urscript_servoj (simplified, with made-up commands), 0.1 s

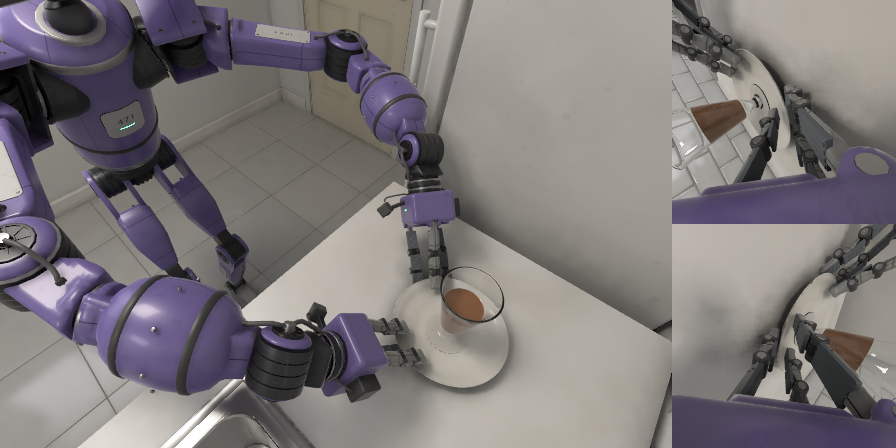R joints 105 38 -78 46 -50 43 -146, 836 61 26, 32 70 -64, 26 59 77, 16. L joints 83 69 -58 78 -80 35 -113, 802 211 26, 59 -49 -64, -49 41 -77, 16. Torso joints 414. Camera 898 -156 595, -44 46 -77, 73 68 -1
right: servoj([1.8373, 0.6548, -1.3598, 0.7957, -0.8784, 0.7466, -2.5473])
right: rq_move(223)
left: servoj([1.4467, 1.2108, -1.0048, 1.3605, -1.3903, 0.6038, -1.9682])
left: rq_move(224)
set_torso([0.414])

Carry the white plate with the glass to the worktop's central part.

right: servoj([1.8381, 0.6650, -1.3612, 0.8081, -0.8805, 0.7465, -2.5432])
right: rq_move(222)
left: servoj([1.4428, 1.2227, -1.0050, 1.3745, -1.3917, 0.6041, -1.9625])
left: rq_move(223)
